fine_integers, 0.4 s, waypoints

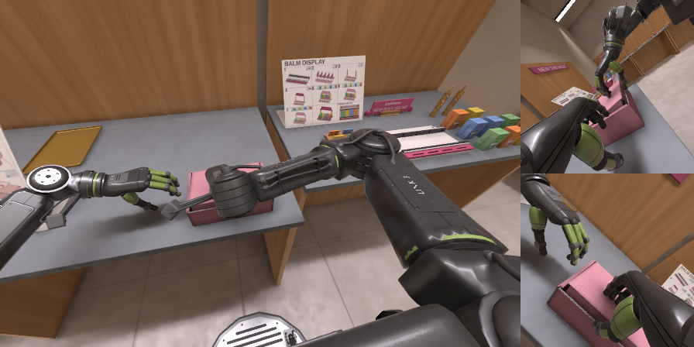R 436 18 950, 21 3 -98, 96 16 22, 47, tips 16 14 124, 21 76 125, 4 75 125, -12 71 122, -27 73 109. L 471 170 932, 4 -49 -87, -7 87 -49, 60, tips 15 -4 124, 21 -90 125, 5 -69 124, -12 -90 122, -27 -90 109. Base. Camera 103 -17 1357, 68 -16 -71, -23 -97 0
43639,1770,94972,19320,22784,2442,4709,1620,1368,12416,2079,7610,12536,373,7545,12456,-1245,7143,12205,-2716,7283,10913,47070,17001,93174,-1246,30175,-7946,6033,1496,-391,12442,2101,-8965,12521,494,-6884,12367,-1231,-8991,12151,-2747,-9040,10880,0,0,0

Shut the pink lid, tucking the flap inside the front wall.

42881,1840,93834,20508,24142,-413,4626,1609,1415,12453,2077,7615,12537,382,7547,12478,-1241,7171,12200,-2724,7300,10913,45588,20564,98255,-4582,29798,-6404,6989,1504,-402,12444,2106,-8938,12523,396,-8887,12510,-1224,-8949,12142,-2799,-9173,10832,-47,7,7
